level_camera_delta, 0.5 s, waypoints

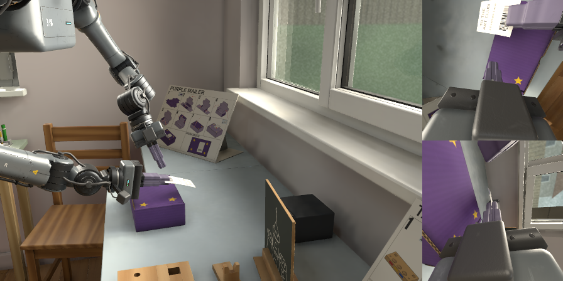R -134 404 977, 89 18 41, 16 -98 8, 0. L -153 394 1078, 41 89 -19, -87 32 -37, 0. Base. Camera 525, 0 29 96, 100 1 0

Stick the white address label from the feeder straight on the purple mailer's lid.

R424510527500500500501 L499500500500500500500 B501500500
